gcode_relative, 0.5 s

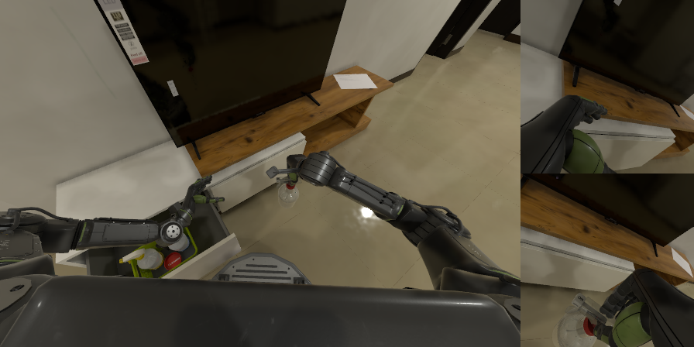R 437 -93 614, 0 0 -100, 99 12 0, 14, tips 13 27 125, 17 56 126, 4 56 126, -12 56 121, -28 50 110. L 427 192 539, 54 -77 -35, -82 -57 0, 96, tips 15 10 123, 21 -104 125, 4 -105 125, -12 -105 122, -28 -103 103. Base. Camera 92 3 1138, 57 2 -82, 4 -100 0

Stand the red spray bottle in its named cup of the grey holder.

T1 G91 G1 X0.2 Y-4.8 Z0.4 A0.1 B0.1 C-2.1 S0.0
